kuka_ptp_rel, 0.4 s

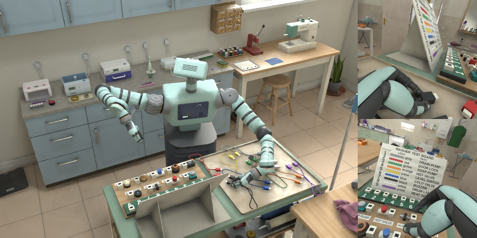R joints 92 122 -66 121 141 -59 47, 432 -327 247, 0 50 -87, 100 0 0, 15, tips 12 20 105, 13 59 106, 5 36 62. L joints 58 43 -34 67 136 -73 18, 592 113 15, -44 -71 -55, -85 53 0, 6, tips 13 -25 105, 13 -51 105, 5 -37 59. Torso joints 185. Base. Camera 1895 -353 1320, -83 12 -55, 16 99 -2

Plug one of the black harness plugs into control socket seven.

R: PTP_REL {A1 0.01, A2 0.06, A3 0.00, A4 0.05, A5 0.02, A6 0.02, A7 -0.01}
R: GRIP(14.7)
L: PTP_REL {A1 1.21, A2 1.84, A3 0.11, A4 2.61, A5 0.33, A6 -0.21, A7 3.27}
L: GRIP(0.0)
L: SET_thumb({thumb_x -0.5, thumb_y 6.6, thumb_z 1.7})
L: SET_index({index_x -1.7, index_y -7.3, index_z 2.2})
L: SET_middle({middle_x 0.1, middle_y -0.1, middle_z -3.1})
